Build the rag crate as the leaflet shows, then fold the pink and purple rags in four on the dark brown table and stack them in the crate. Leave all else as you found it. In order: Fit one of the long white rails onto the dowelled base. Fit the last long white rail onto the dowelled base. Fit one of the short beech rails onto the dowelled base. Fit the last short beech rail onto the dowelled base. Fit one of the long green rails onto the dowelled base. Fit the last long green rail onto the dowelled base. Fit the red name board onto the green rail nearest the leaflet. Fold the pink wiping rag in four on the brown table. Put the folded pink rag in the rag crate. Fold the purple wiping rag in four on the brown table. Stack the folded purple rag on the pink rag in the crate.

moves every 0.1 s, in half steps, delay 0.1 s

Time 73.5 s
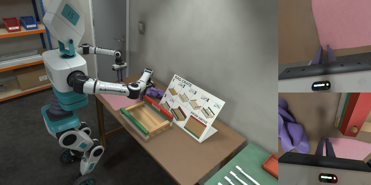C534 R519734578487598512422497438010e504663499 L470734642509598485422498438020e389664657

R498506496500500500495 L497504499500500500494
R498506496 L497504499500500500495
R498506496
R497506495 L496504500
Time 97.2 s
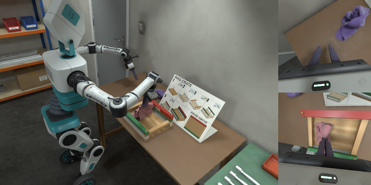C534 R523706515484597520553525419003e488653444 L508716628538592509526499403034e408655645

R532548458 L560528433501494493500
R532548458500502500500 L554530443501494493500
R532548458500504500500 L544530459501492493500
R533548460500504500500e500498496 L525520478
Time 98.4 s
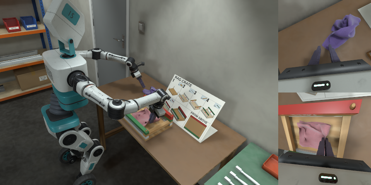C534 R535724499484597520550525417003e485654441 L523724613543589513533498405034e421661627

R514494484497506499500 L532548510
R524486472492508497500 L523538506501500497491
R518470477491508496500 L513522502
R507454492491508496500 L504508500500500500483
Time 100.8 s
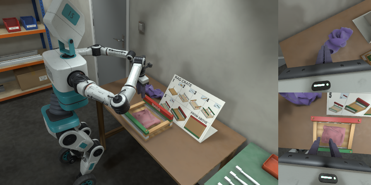C534 R516686523511598515555506417039e489649446 L525706614547587515532498405002e422653626

R479466533511494483500 L476400501501500497500
R480468535511494483500 L475400500501500497500
R481468537511494483500 L472400499503500496500
R481468537511496483500 L470400500502500495500e481448515
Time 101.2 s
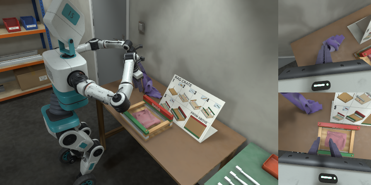C534 R512678530524594523560505420039e489646446 L520684614550585516532499405002e419642631

R480466535511496483500 L470402500502500495500e480446510
R480466535511494483500 L468402499
R480466535511494483500 L467402497503500496500
R481466537511496483500 L468402499502500495500
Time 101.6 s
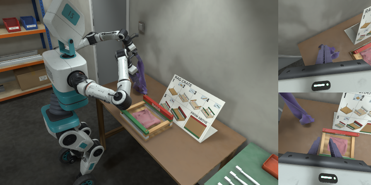C534 R508671538535588532563503422039e491645449 L513662614553583517532499405002e414631634

R481466537511496483500 L467404497502500495500
R480466535513496482500 L467402497503500496500
R479464533514494484500 L466402495504500495500e479446491
R479466533512494485500 L467402493503500494500e476446488
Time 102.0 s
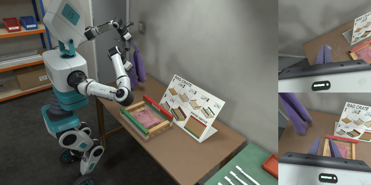C534 R504664545545580540565501424039e494642453 L506643614556581519533499405002e410622634

R480468535512496485500 L468404494503498494500e478450484
R481470533512496485500 L472410494502498495500
R483470529511496487500 L477420491502500495500
R489482517507498492500 L486452494
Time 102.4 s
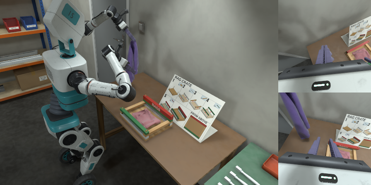C534 R499656553553569549568500427039e496639458 L499620612560578521533500406002e405611631

hold
hold
hold
R500500500
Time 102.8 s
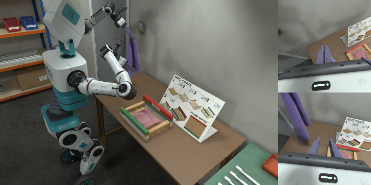C534 R498655555554567551568500427039e496638460 L498616611560577521533500406002e404608629

hold
hold
hold
hold
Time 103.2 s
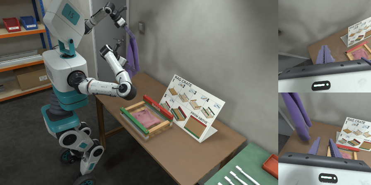C534 R498655555554567551568500427039e496638460 L498616611560577521533500406002e404608629

hold
hold
hold
hold
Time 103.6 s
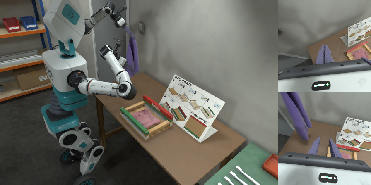C534 R498655555554567551568500427039e496638460 L498616611560577521533500406002e404608629

hold
hold
hold
hold
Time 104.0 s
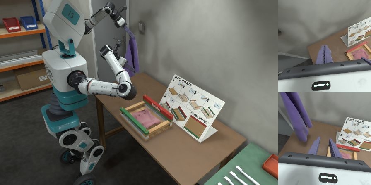C534 R498655555554567551568500427039e496638460 L498616611560577521533500406002e404608629

hold
hold
hold
hold
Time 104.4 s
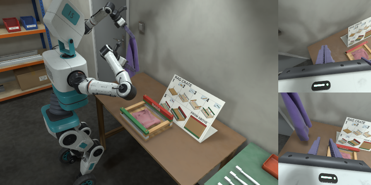C534 R498655555554567551568500427039e496638460 L498616611560577521533500406002e404608629

hold
hold
hold
hold
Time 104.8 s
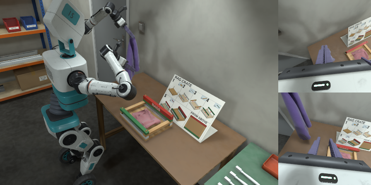C534 R498655555554567551568500427039e497638460 L498616611560577521533500406002e404608629

hold
hold
hold
hold
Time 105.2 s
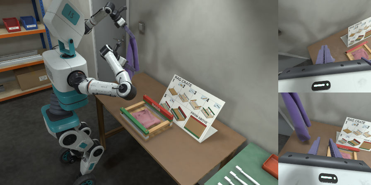C534 R498655555554567551568500427039e497638460 L498616611560577521533500406002e404608629

hold
hold
hold
hold
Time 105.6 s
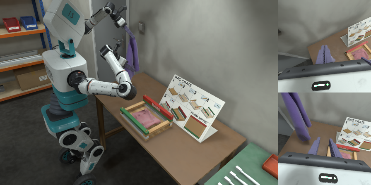C534 R498655555554567551568500427039e497638460 L498616611560577521533500406002e404608629

hold
hold
hold
hold
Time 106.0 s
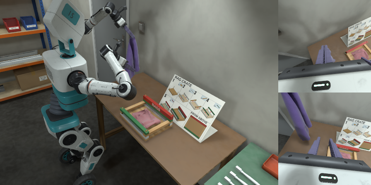C534 R498655555554567551568500427039e497638460 L498616611560577521533500406002e404608629

hold
hold
hold
hold
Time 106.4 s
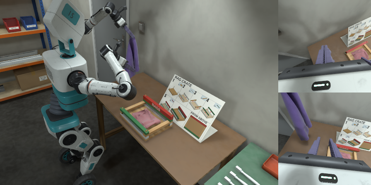C534 R498655555554567551568500427039e497638460 L498616611560577521533500406002e404608629

hold
hold
hold
hold
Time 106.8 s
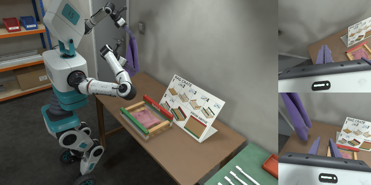C534 R498655555554567551568500427039e497638460 L498616611560577521533500406002e404608629

hold
hold
hold
hold
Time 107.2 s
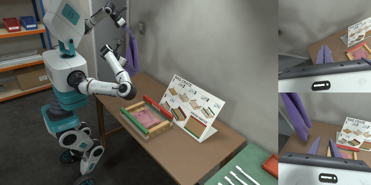C534 R498655555554567551568500427039e497638460 L498616611560577521533500406002e404608629

hold
hold
hold
hold
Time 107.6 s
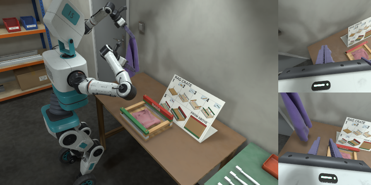C534 R498655555554567551568500427039e497638460 L498616611560577521533500406002e404608629

hold
hold
hold
hold
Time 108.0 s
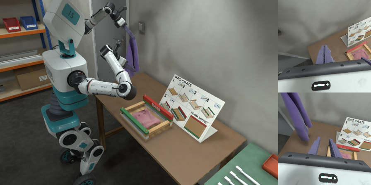C534 R498655555554567551568500427039e497638460 L498616611560577521533500406002e404608629

hold
hold
hold
hold
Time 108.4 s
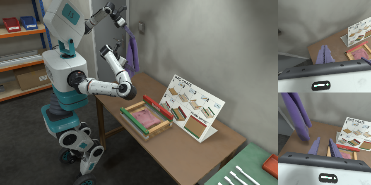C534 R498655555554567551568500427039e497638460 L498616611560577521533500406002e404608629

hold
hold
hold
hold
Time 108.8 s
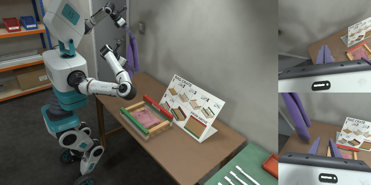C534 R498655555554567551568500427039e497638460 L498616611560577521533500406002e404608629

R494508501500506513500 L493498499501516497500
R488516502503512528503 L486498498501532497500
R484520504503514532500 L480500501501538497500
R484520504501514533500 L482500496499538498500
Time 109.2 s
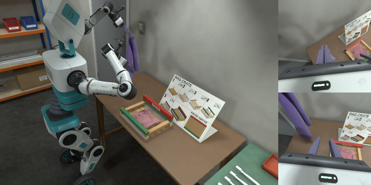C534 R497657555549572549565507424039e497638461 L496616611563576514522500402002e402610633

R486520503501514533500e501496506 L482498496499538498500
R486520503501514533493 L482498496499538498500
R485518501503514532500 L480498497501536497500
R485520501502514530500 L483500498501536497500
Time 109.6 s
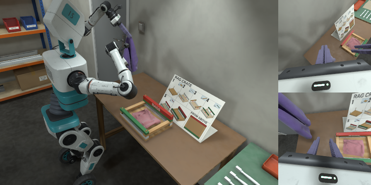C534 R493661556534582546551525417041e498638463 L492616611566575493490500401002e399615641

R486520503502514530500 L482500496499538498500e490516519
R484520504501514533500 L481500499497538499500
R485518501501514533500 L481500499499536498500
R485520501503514532500 L483500498499536498500
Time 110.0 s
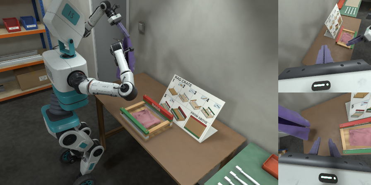C534 R490666556518588544534537413035e498640463 L488616610563574475463500407002e396620646

R486520503503514532503 L482498496499538498500
R486520503501514533496 L482500496499538498500
R486518503501514531500 L482500496499536498500
R485518501502514530500 L483500498497536499500
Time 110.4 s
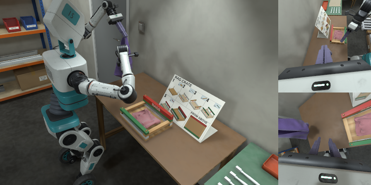C534 R487670557501589545514544411035e498643461 L484616609554572457438500421002e397623647

R485520501503514532500 L483500498497538499500
R486520503503514532500 L482500496499538498500
R486520503503514532500 L482498496499536498500
R485518501502514530500 L483498498500534500500
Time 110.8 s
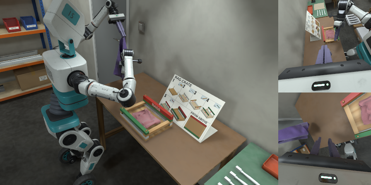C534 R483674557484587547494547412031e496647458 L480616609541571443419500442002e401623644

R491510500500508518500 L490500498500522500500
R498504501500502504503 L496500497
R498500501500500500500
hold
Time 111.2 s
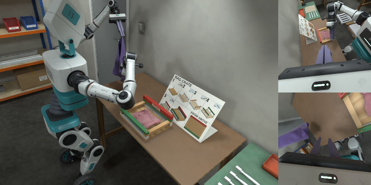C534 R482676558477584549484546413031e495649456 L478616608533571437412500453002e404621640

R500500500500500500495
hold
hold
hold
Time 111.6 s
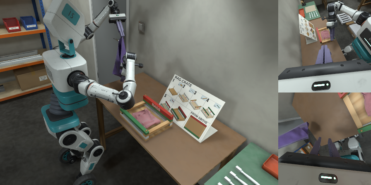C534 R482676558477584549484546413030e495649456 L478616608533571438412500453002e404621641

hold
hold
hold
hold
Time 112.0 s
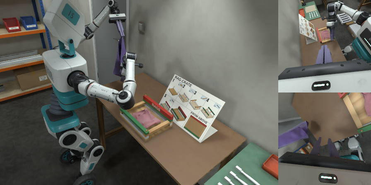C534 R482676558477584549484546413030e495649456 L478616608533571438412500453002e404621641

hold
hold
hold
hold
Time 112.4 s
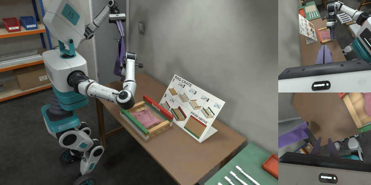C534 R482676558477584549484546413030e495649456 L478616608533571438412500453002e404621641

hold
hold
hold
hold
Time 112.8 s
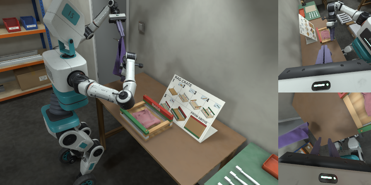C534 R482676558477584549484546413030e495649456 L478616608533571438412500453002e404621641

hold
hold
hold
hold
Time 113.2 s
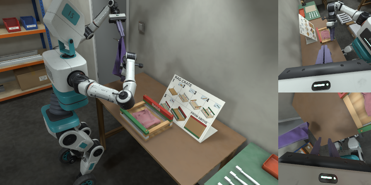C534 R482676558477584549484546413030e495649456 L478616608533571438412500453002e404621641

hold
hold
hold
hold
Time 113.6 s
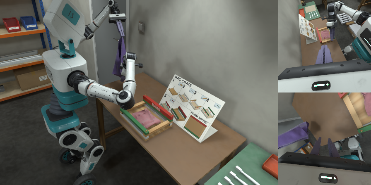C534 R482676558477584549484546413030e495649456 L478616608533571438412500453002e404621641

hold
hold
hold
hold
hold
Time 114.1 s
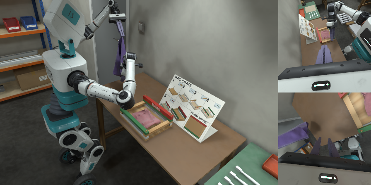C534 R482676558477584549484546413030e495649456 L478616608533571438412500453002e404621641

hold
hold
hold
hold
L501500502506512490500
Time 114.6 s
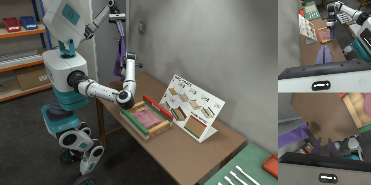C534 R482676558477584549484546413030e495649456 L478616608533571438412500453002e404621641

L501500502511526478500
L500500500516536467500
L500502500522544459500
L498500501524550456500
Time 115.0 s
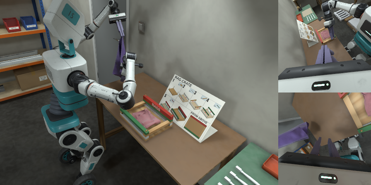C534 R482676558477584549484546413030e495649456 L478615609533571437407512465002e404622640

L500500500524552456500e499496498
L500500500524550456500
L500498500522546459500
L500500500518538466500
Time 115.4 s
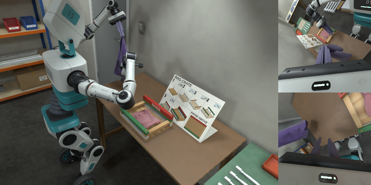C534 R482676558477584549484546413030e495649456 L478616609533571438413549510002e404622640

L500500500514528475500
L500500500507514487500
L500500500503504496500
hold
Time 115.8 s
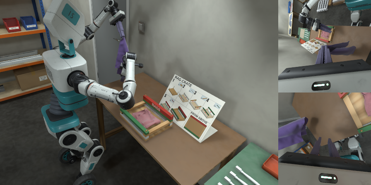C534 R482676558477584549484546413030e495649456 L478616609533571438429562532002e405622640

hold
hold
hold
hold
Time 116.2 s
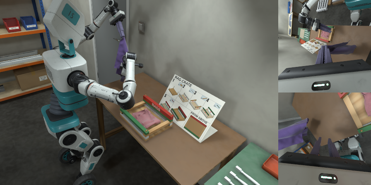C534 R482676558477584549484546413030e495649456 L478616609533571438429562533002e405622640

hold
hold
hold
hold
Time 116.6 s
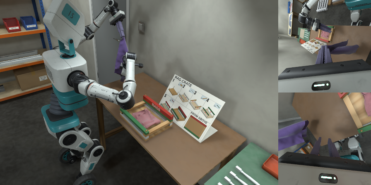C534 R482676558477584549484546413030e495649456 L478616609533571438429562533002e405622640

hold
hold
hold
hold
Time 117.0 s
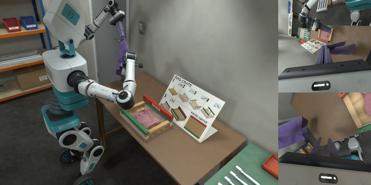C534 R482676558477584549484546413030e495649456 L478616609533571438429562533002e405622640

hold
hold
hold
hold
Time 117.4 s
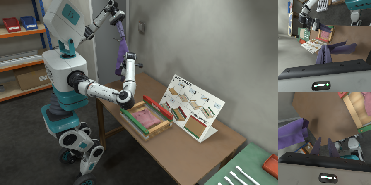C534 R482676558477584549484546413030e495649456 L478616609533571438429562532002e405622640

hold
hold
hold
hold
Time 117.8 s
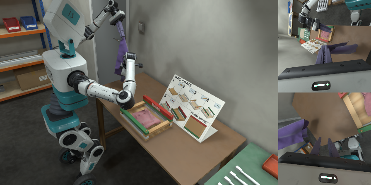C534 R482676558477584549484546413030e495649456 L478616609533571438429562533002e405622640

hold
hold
hold
hold
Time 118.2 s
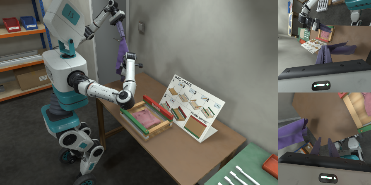C534 R482676558477584549484546413030e495649456 L478616609533571438429562533002e405622640

hold
hold
hold
hold
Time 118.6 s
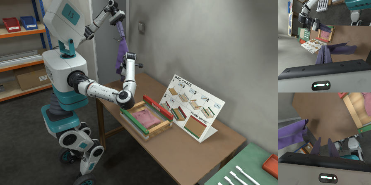C534 R482676558477584549484546413030e495649456 L478616609533571438429562533002e405622640

hold
hold
hold
hold
